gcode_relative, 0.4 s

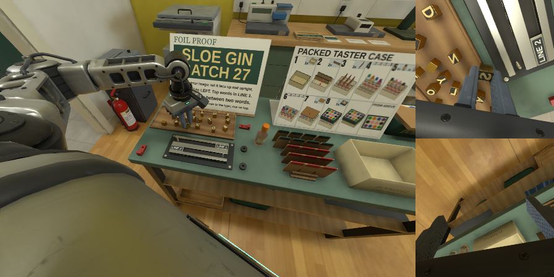R 286 -339 256, 0 0 -100, 0 100 0, 110. L 380 303 75, 0 0 -100, -95 31 0, 18. Base. Head 31 52. Camera 104 39 454, 53 32 -79, 52 -85 0

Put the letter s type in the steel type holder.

T2 G91 G1 X-7.4 Y-95.6 Z-3.9 A-0.1 B0.1 C30.9 S14.8
